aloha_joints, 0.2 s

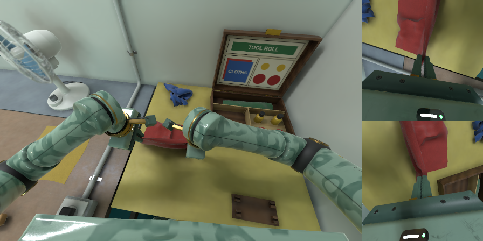R joints 56 18 -73 124 92 -140 55, 375 -25 878, 29 6 -95, 95 -9 29, 2. L joints 38 38 -43 137 97 -138 21, 383 158 896, 26 -12 -96, -96 10 -27, 8. Torso joints 303. Base. Head 3 54. Camera 152 4 1329, 58 3 -81, 5 -100 0
[0.656, 0.655, -0.747, 2.387, 1.690, -2.413, 0.363, 0.07, 0.980, 0.310, -1.268, 2.168, 1.601, -2.445, 0.967, 0.02, 0.303, 0.000, 0.000, 0.000, 0.051, 0.949]

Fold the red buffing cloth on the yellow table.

[0.655, 0.645, -0.750, 2.362, 1.683, -2.412, 0.347, 0.06, 0.968, 0.310, -1.261, 2.156, 1.583, -2.432, 0.943, 0.00, 0.303, 0.000, 0.000, 0.000, 0.053, 0.949]
